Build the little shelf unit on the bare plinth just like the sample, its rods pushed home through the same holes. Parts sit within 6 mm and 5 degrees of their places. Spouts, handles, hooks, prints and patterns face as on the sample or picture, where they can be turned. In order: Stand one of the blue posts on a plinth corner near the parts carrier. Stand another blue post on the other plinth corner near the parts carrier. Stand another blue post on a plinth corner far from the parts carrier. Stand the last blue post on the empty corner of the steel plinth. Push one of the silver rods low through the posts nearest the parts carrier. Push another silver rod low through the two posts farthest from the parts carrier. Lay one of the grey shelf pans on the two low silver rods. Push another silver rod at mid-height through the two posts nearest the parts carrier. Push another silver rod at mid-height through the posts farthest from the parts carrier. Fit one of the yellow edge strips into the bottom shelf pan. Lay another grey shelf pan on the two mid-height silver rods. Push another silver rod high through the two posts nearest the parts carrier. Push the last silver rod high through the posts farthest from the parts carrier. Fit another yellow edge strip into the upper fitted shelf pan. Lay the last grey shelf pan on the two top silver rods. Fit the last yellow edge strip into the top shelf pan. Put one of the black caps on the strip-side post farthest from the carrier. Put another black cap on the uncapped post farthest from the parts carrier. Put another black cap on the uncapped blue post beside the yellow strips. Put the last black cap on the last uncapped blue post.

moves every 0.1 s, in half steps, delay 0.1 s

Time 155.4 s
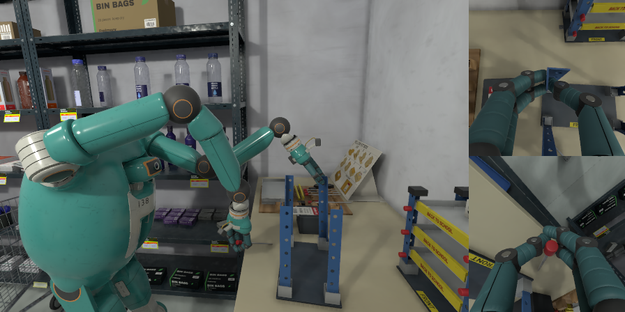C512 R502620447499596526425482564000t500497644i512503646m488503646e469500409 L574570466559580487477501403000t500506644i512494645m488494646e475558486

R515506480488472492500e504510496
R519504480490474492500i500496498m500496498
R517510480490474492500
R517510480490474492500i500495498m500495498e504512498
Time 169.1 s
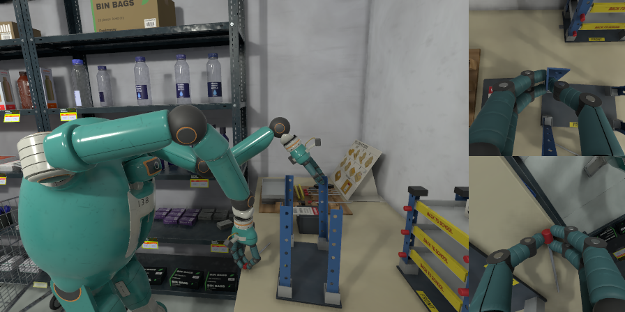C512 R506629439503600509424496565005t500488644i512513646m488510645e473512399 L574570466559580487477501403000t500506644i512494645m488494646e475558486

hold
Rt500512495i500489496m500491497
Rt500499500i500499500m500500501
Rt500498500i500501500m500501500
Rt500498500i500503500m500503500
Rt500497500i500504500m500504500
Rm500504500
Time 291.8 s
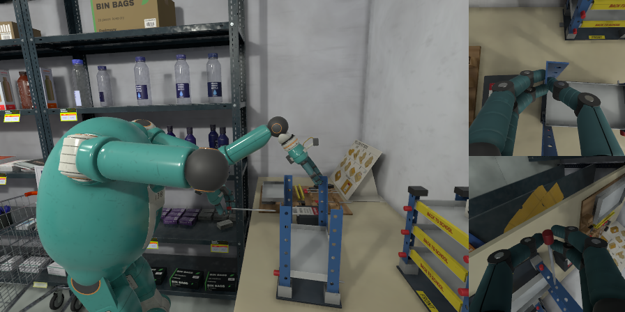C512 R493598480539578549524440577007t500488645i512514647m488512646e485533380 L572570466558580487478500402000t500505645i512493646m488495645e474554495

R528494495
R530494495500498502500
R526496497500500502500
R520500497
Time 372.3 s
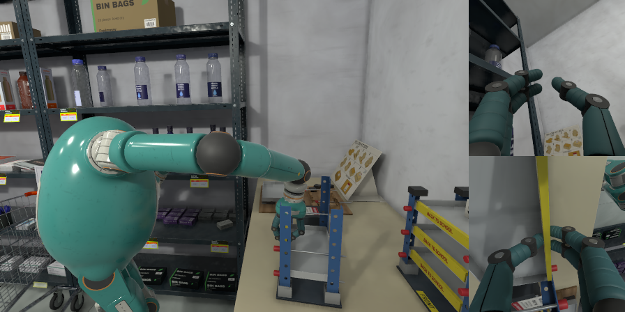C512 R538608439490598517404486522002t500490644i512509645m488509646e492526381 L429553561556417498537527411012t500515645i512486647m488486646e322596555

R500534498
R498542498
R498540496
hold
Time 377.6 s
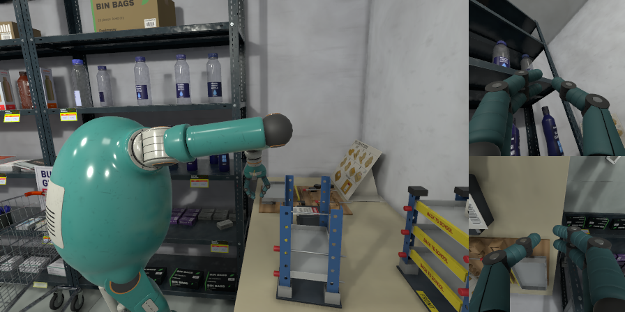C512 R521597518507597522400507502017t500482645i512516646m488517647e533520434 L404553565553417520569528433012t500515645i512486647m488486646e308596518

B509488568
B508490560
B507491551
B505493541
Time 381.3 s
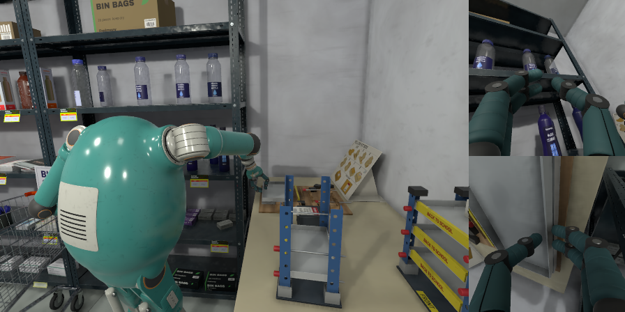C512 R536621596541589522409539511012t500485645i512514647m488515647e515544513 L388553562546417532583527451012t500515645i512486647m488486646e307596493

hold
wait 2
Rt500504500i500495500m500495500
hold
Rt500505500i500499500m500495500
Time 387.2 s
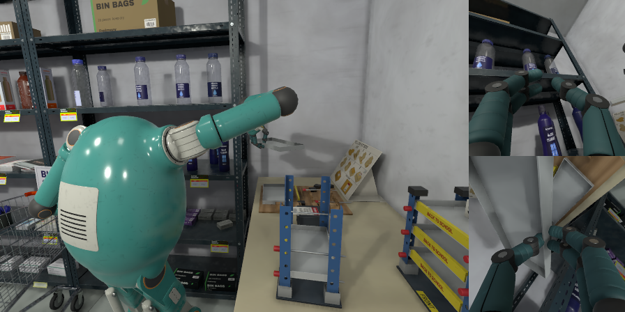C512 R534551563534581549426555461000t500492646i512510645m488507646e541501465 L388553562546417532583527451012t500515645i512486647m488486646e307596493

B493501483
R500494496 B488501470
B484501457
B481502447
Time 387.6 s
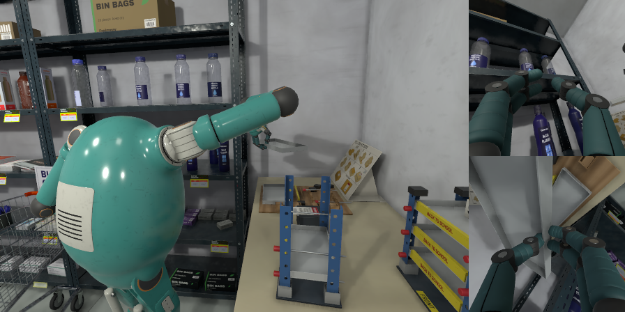C512 R538551552537581546424555466000t500492646i512510645m488507646e538501450 L393553561548417529580527446012t500515645i512486647m488486646e307596498

B477502439
R498496500502500496500 B475503432
R496494498 B473503427
Rt500527482i500485494m500480490 B472504424
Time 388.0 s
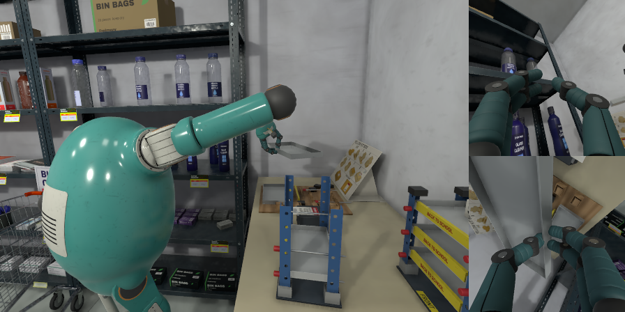C512 R545551518545580539419555481000t500492646i512510645m488507646e525501416 L405553554553417519568527432012t500515645i512486647m488486646e308596509

B472504423
B473503426
B474503430
B476503435
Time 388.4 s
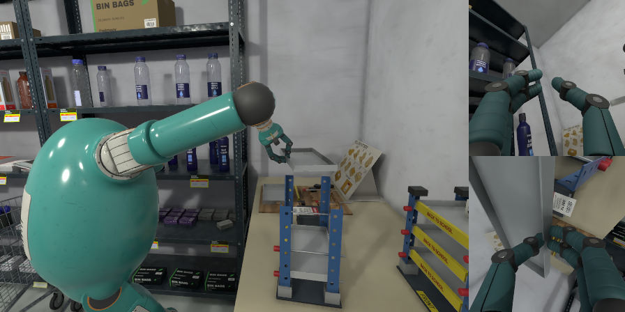C512 R545551476553580527417555500000t500492645i512510646m488507646e503501382 L416553543556417507551527418012t500515645i512486647m488486646e313596522

B479502443
B483501453
R500498502500500498500 B487501463
B491501475
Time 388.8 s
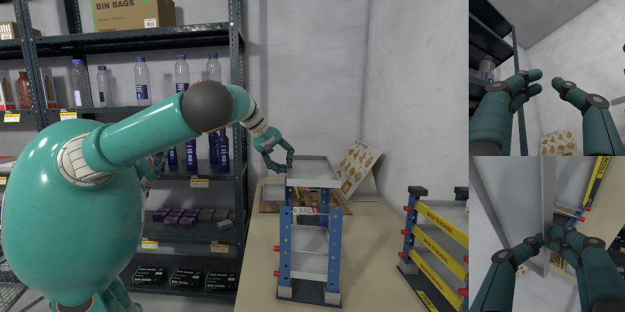C512 R539551447557580518418555514000t500492645i512510646m488507646e484501363 L423553534556417498537527411012t500515645i512486647m488486646e317596529

B495500489
hold
hold
hold
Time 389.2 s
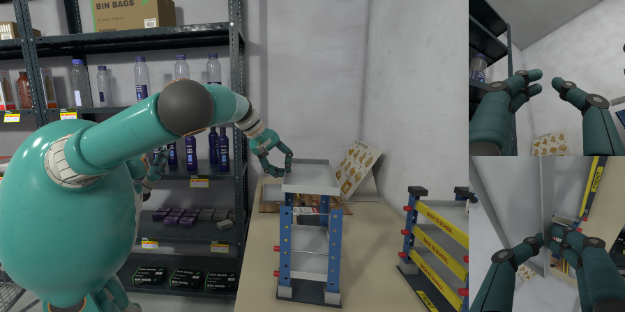C512 R537551442557580517418555517000t500492645i512510646m488507646e481501360 L424553532556417496534527410012t500515645i512486647m488486646e317596530

hold
hold
R504502492500496496500
R510510484500494498500
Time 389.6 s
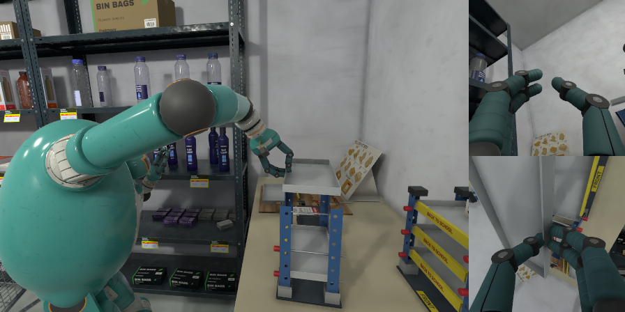C512 R538551442557580517418555516000t500492645i512510646m488507646e481501359 L424553532556417496534527410012t500515645i512486647m488486646e317596530

R508520486
R502520496
R496512500498500496500
hold
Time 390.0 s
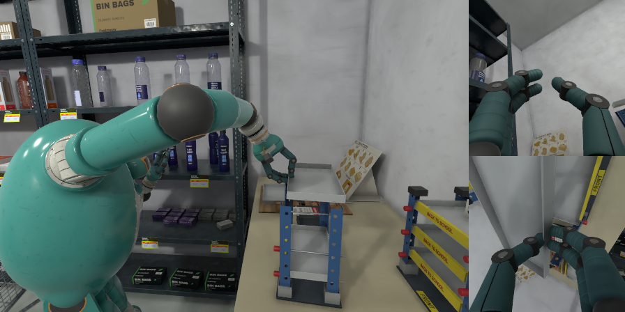C512 R539556440556581519417554515000t500492645i512510646m488507646e481503358 L424553532556417496534527410012t500515645i512486647m488486646e317596530

R498496500
hold
hold
hold
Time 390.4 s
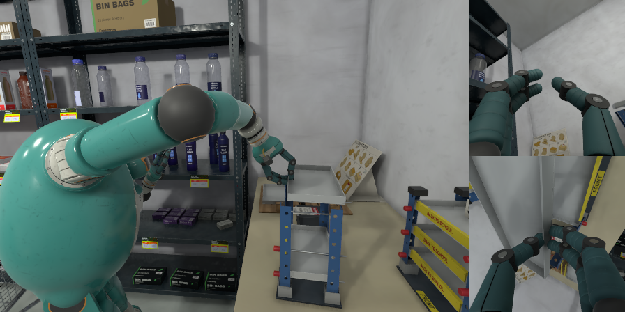C512 R539557440556581518417554514000t500492645i512510646m488507646e481503358 L424553532556417496534527410012t500515645i512486647m488486646e317596530

R494504502496498496500
R490514502494496494500
R492516502494498494500
R496514500
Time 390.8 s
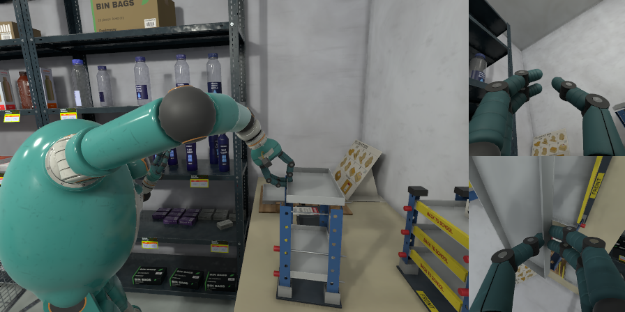C512 R538559440557580517418556512000t500492645i512510646m488507646e481504359 L424553532556417496534527410012t500515645i512486647m488486646e317596530

R498512500
R498510500
R498508500
R498508498
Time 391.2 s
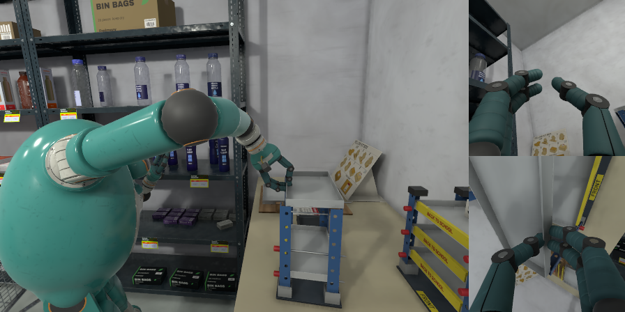C512 R538563440557580517418556512000t500492645i512510646m488507646e482505359 L424553532556417496534527410012t500515645i512486647m488486646e317596530

hold
hold
hold
R498494502500502498500
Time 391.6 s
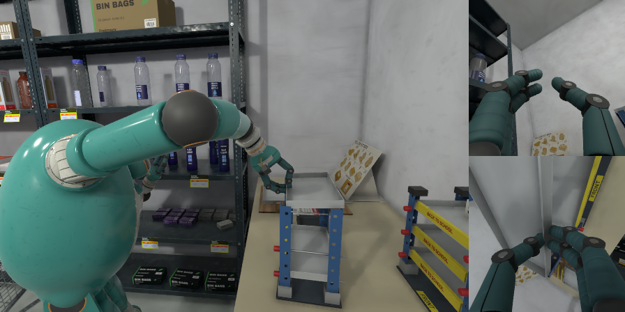C512 R538563440557580516418556511000t500492645i512510646m488507646e482505359 L424553532556417496534527410012t500515645i512486647m488486646e317596530

R496492504500504498500
R496496504500504498500
R498502502
R498506500
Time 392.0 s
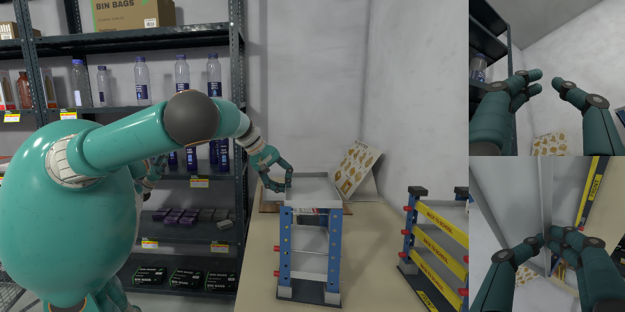C512 R538564440557580515418556513000t500492645i512510646m488507646e483505360 L424553532556417496534527410012t500515645i512486647m488486646e317596530

R498506500
hold
hold
hold
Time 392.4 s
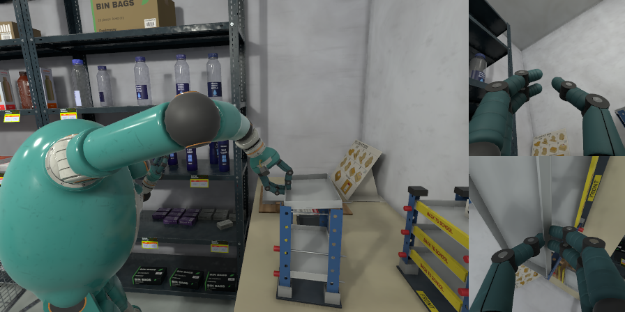C512 R537565440557580515418556513000t500493645i512510646m488507646e483506360 L424553532556417496534527410012t500515645i512486647m488486646e317596530

R498494500498500494500
R496492502496502492500
R494490502494502490500
R496490500494502490500
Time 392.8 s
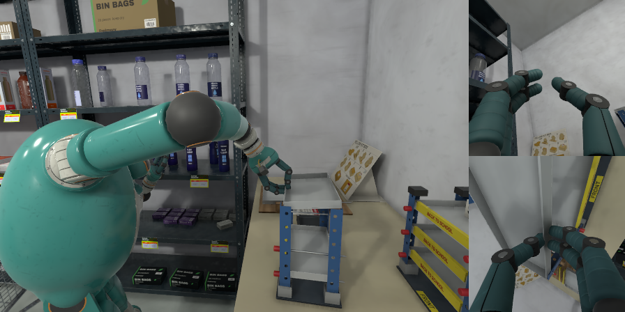C512 R537564441560579512420559513000t500492645i512510646m488507646e483506361 L424553532556417496534527410012t500515645i512486647m488486646e317596530

hold
R498494500
hold
hold
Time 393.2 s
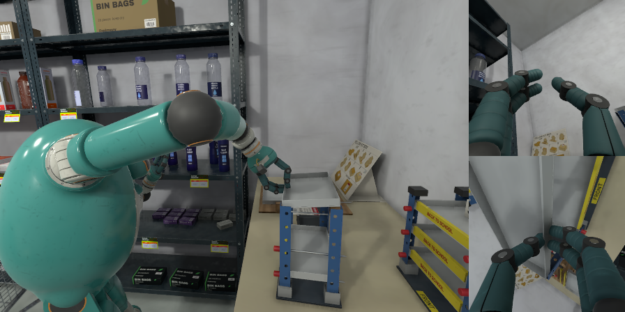C512 R537564440562578511421560512000t500492645i512510646m488507646e483505362 L424553532556417496534527410012t500515645i512486647m488486646e317596530

R500500500504500504500
R502504500506500512500
R502504498504500508500
hold
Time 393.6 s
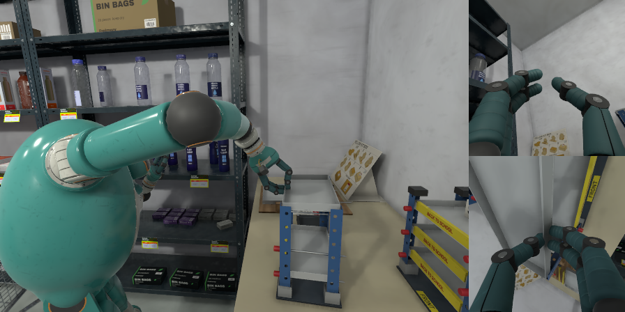C512 R537565441556581514417555514000t500492645i512510646m488507646e483506361 L424553532556417496534527410012t500515645i512486647m488486646e317596530

hold
hold
R498512500
R498528500
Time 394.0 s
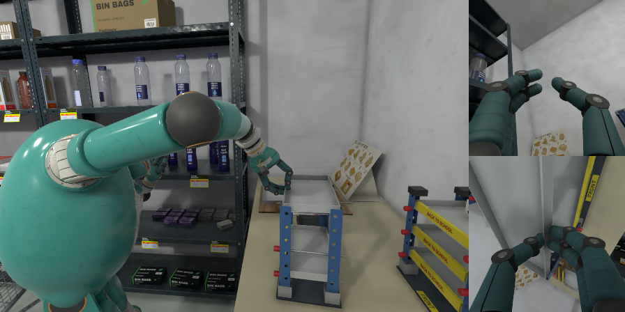C512 R537565441556581514417554514000t500492645i512510646m488507646e483506361 L424553532556417496534527410012t500515645i512486647m488486646e317596530

R498544500
R500548500500500498500e506516504
R498552500e508516506
R498552498e508520506
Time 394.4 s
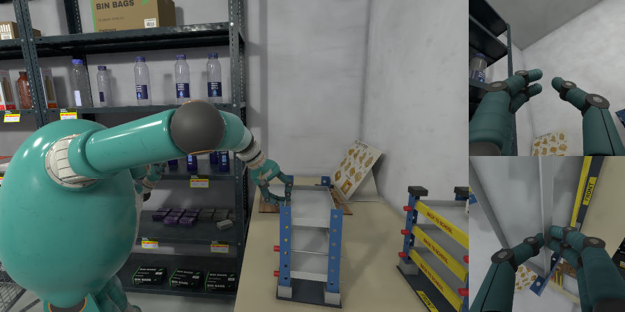C512 R537577441556582515417554515000t500492645i512510646m488507646e485510362 L424553532556417496534527410012t500515645i512486647m488486646e317596530

R498554498498500500500e508524506
R500548500t500527481e506520504
R500544500
R498538500
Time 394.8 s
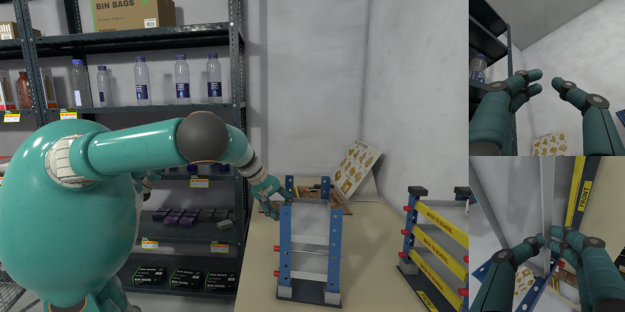C512 R537589441554583514416553514000t500492645i512510646m488508646e487516364 L424553532556417496534527410012t500515645i512486647m488486646e317596530

R500522500
R498512500
hold
hold
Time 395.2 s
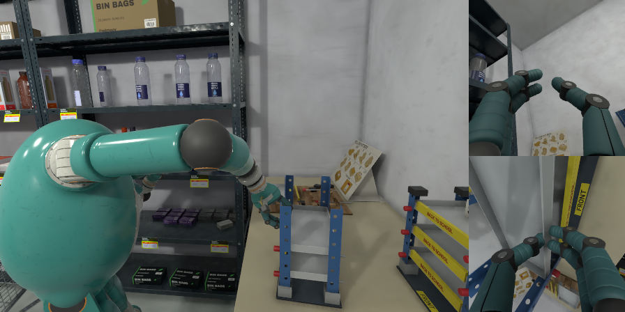C512 R537593441555583514416553515000t500492645i512510646m488507646e487518364 L424553532556417496534527410012t500515645i512486647m488486646e317596530

hold
R500500500500500500500t500522487i500488496m500485493
Rt500508496i500496499m500495498
R500500498t500499500i500501500m500501500
Rt500498500i500502500m500503500
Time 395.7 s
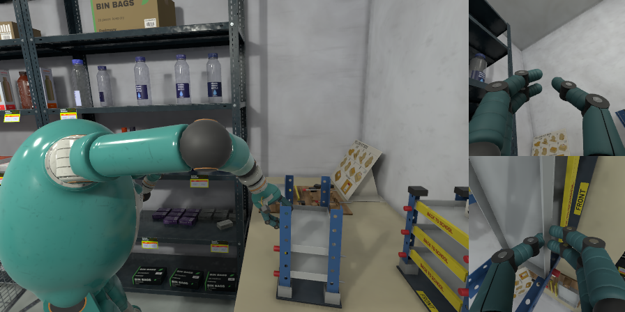C512 R537593441554583515416552515001t500491645i512511646m488507646e487518364 L424553532556417496534527410012t500515645i512486647m488486646e317596530

Rt500497500i500503500m500504500
Rt500497499i500504500m500505500
Rt500497499i500504500
hold
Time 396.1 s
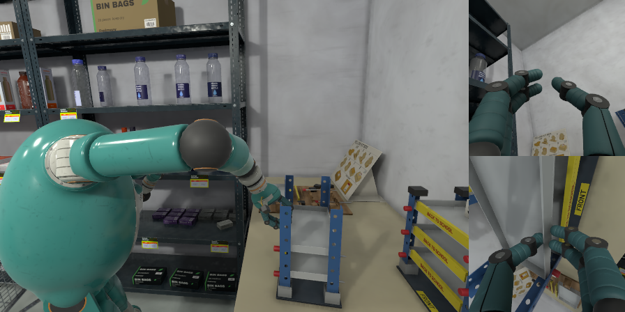C512 R537593440555583514416553515008t500488645i512514646m488511646e487518364 L424553532556417496534527410012t500515645i512486647m488486646e317596530

Rt500498500i500500501m500502500
hold
R500498500
R500484500t500499500m500501500
R500466500
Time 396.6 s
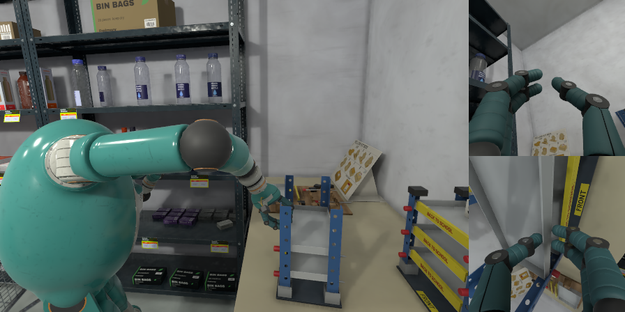C512 R537593440554583514416553514011t500486645i512515647m488514646e487517364 L424553532556417496534527410012t500515645i512486647m488486646e317596530

R500442500
R500422502
R500408500
R500400498500502502500
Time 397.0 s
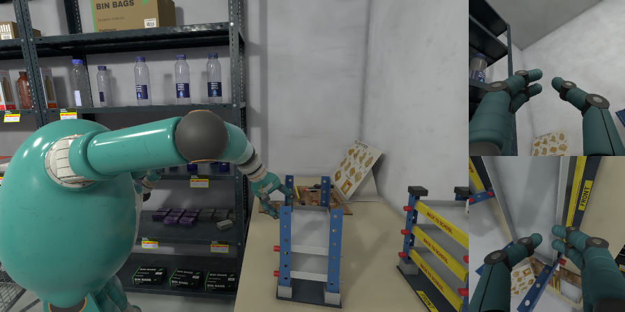C512 R537579441555582514416553514012t500485645i512515647m488514646e485511362 L424553532556417496534527410012t500515645i512486647m488486646e317596530

R508398488502514504500e484454494
R513404478502528508500e488456504
R521422463504544512500
R527442457504554514500
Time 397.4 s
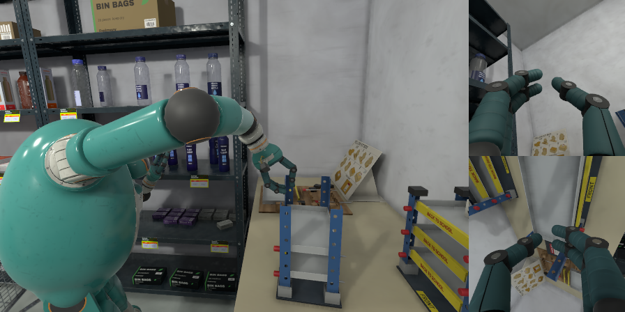C512 R539558437553585508417549527012t500485645i512515647m488514646e482502362 L424553532556417496534527410012t500515645i512486647m488486646e317596530

R525462459504550512500
R517476472502536508500
R508490486500520504500
R502496496500506502500
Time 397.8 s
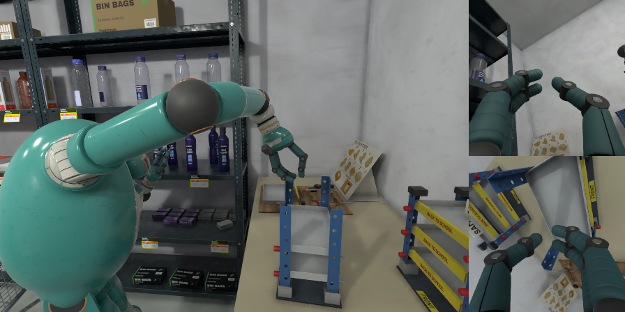C512 R544551429546589494427542554012t500485645i512515647m488514646e483500365 L424553532556417496534527410012t500515645i512486647m488486646e317596530

hold
hold
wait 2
R502502500
hold
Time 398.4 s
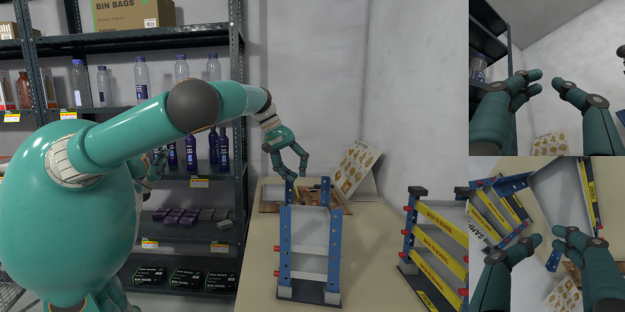C512 R544551429546589494427541554012t500485645i512515647m488514646e483500365 L424553532556417496534527410012t500515645i512486647m488486646e317596530

hold
hold
B502500503
B506499510
B512498520
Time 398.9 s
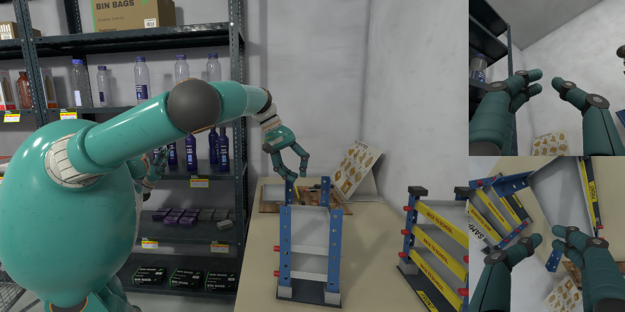C512 R544551430546589494427541554012t500485645i512515647m488514646e485500367 L424553533556417496534527410012t500515645i512486647m488486646e317596529

B518497531
B524497541
B530496550
B535496558
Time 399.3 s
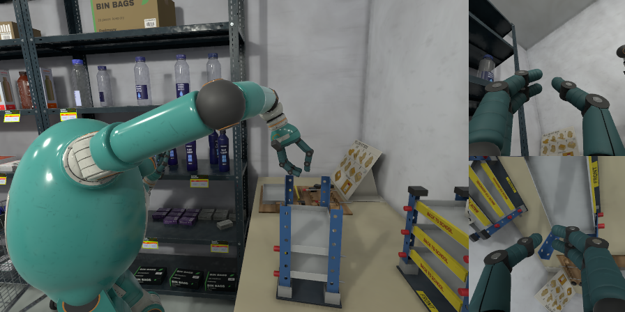C512 R554551449546589499421541546012t500485645i512515647m488514646e503500382 L423553539556417502543527414012t500515645i512486647m488486646e318596524

B539496565
B542496571
B544495575
B547495579
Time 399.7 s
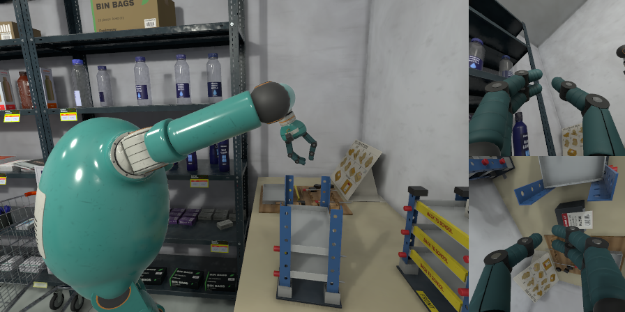C512 R566551489545589508414541529012t500485645i512515647m488514646e531500415 L420553551555417513560527425012t500515645i512486647m488486646e320596515

B548495579
B547496579
B546496578
B544496575
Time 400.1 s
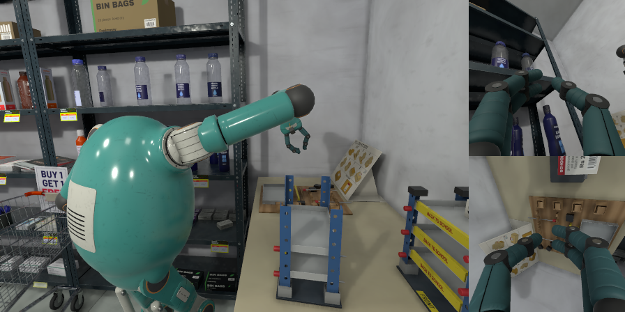C512 R571552539542589518409541508012t500485645i512515647m488514646e554500458 L414553564550417526576528441012t500515645i512486647m488486646e325596505

B541496569
B538496563
B534496557
B529496549
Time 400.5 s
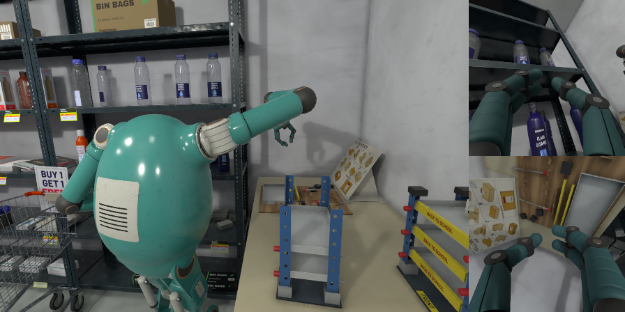C512 R564551581537589526410541489012t500485645i512515647m488514646e564500497 L406553574544417536586528458012t500515645i512486647m488486646e330596498

B523497540
B517497530
B511498520
B505499509
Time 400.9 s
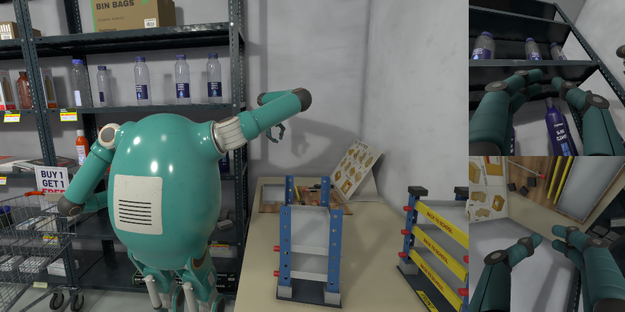C512 R557551603534589530411541479012t500485645i512515647m488514646e567500517 L401553579539417540591527468012t500515645i512486647m488486646e334596495

hold
hold
R508514496500514504500t500497501i500503500m500503501 B500500500
R522534495500528508500
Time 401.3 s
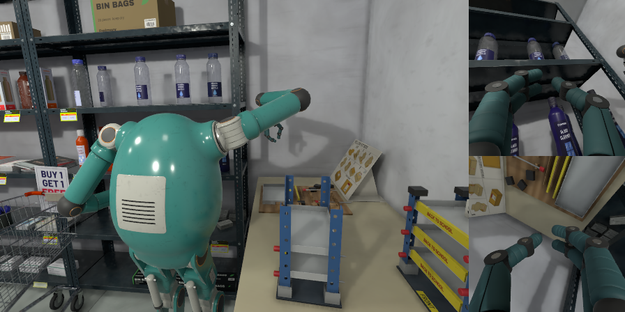C512 R557551604534589531411541480012t500485645i512515647m488514646e567501517 L400553578539417540591527468012t500515645i512486647m488486646e334596495

R536556493500546512500m500503500
R548570489500562516500t500498500
R554580487503572520500
R556586487507576520500
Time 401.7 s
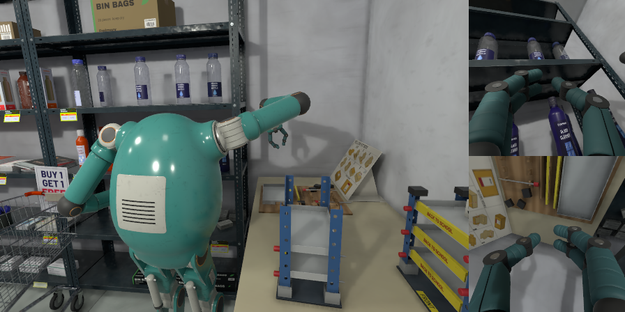C512 R565564602534593517406531515018t500482646i512518647m488517646e567507520 L400553579539417541591527468012t500515645i512486647m488486646e334596495

R554588487508578518500e504536510
R554590487510578516500e504536508
R554588487516578514500e508540502
R554590487518578514500e508544498
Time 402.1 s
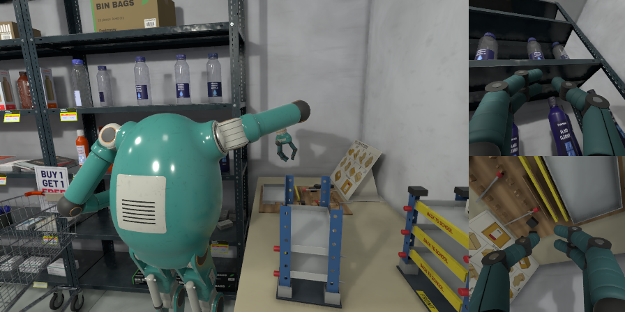C512 R577584599527596506428517567019t500481646i512518647m488517646e569516522 L400553579539417541591527468012t500515645i512486647m488486646e334596495

R554590489518578514500
R552590489518578512500
R550588487518576510500
R546578489518570510500
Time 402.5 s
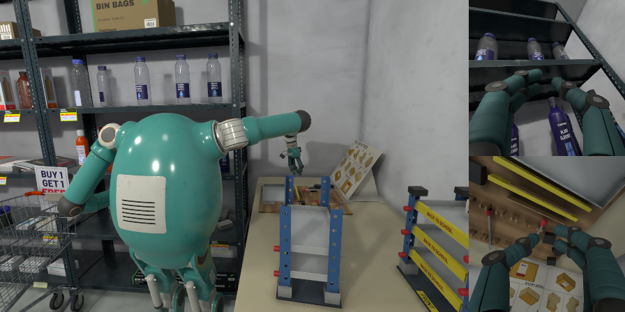C512 R588604597521598504477501597019t500481646i512518647m488517646e569527522 L400553579539417541591527468012t500515645i512486647m488486646e334596495

R534558491514552508500
R522538493510534506500
R510520498506516502500
R502506500502504500500
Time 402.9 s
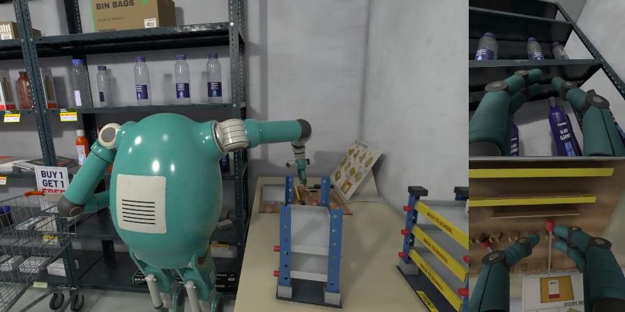C512 R595615595517598507512491599019t500481646i512518647m488517646e570533522 L400553579539417541591527468012t500515645i512486647m488486646e334596495

hold
hold
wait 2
R502512506498502498500
R502524512
